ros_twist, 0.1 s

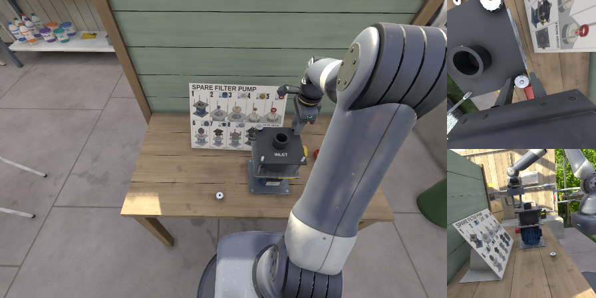R 517 -86 254, 0 1 -100, 100 0 0, 36. Base. Camera 14 156 799, 59 2 -81, 4 -100 0

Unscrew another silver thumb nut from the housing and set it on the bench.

twist: {linear: {x: 0.003, y: -0.001, z: 0.001}, angular: {x: 0.00, y: 0.00, z: -2.23}}
gripper: {position: 0.036}
cmd_vel: {linear: {x: 0.000, y: 0.000}, angular: {z: 0.00}}
